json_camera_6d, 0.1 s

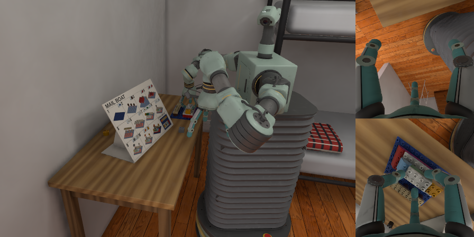R 75 -88 1631, 5 71 70, -18 70 -69, 48, tips 0 -32 147, 28 16 146, -28 16 146. L 113 37 955, -2 90 44, -3 -44 90, 142, tips 0 82 147, 71 -41 147, -71 -41 147. Base. Camera 714, 2 -90 -44
{"right": {"position": [0.075, -0.088, 1.631], "rotation": [0.982, 0.094, -0.164, -0.182, 0.698, -0.693], "gripper": 0.048, "thumb": [0.000, -0.032, 0.147], "index": [0.028, 0.016, 0.146], "middle": [-0.028, 0.016, 0.146]}, "left": {"position": [0.113, 0.037, 0.955], "rotation": [-0.999, -0.004, -0.036, -0.030, -0.442, 0.896], "gripper": 0.142, "thumb": [0.000, 0.082, 0.147], "index": [0.071, -0.041, 0.147], "middle": [-0.071, -0.041, 0.147]}, "base": [0.000, 0.000, 0.000]}

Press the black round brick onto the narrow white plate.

{"right": {"position": [0.076, -0.090, 1.628], "rotation": [0.982, 0.094, -0.163, -0.182, 0.698, -0.693], "gripper": 0.047, "thumb": [0.000, -0.032, 0.147], "index": [0.027, 0.016, 0.147], "middle": [-0.028, 0.017, 0.147]}, "left": {"position": [0.113, 0.037, 0.955], "rotation": [-0.999, -0.003, -0.035, -0.030, -0.442, 0.897], "gripper": 0.142, "thumb": [0.000, 0.082, 0.147], "index": [0.071, -0.041, 0.147], "middle": [-0.071, -0.041, 0.147]}, "base": [0.000, 0.000, 0.000]}
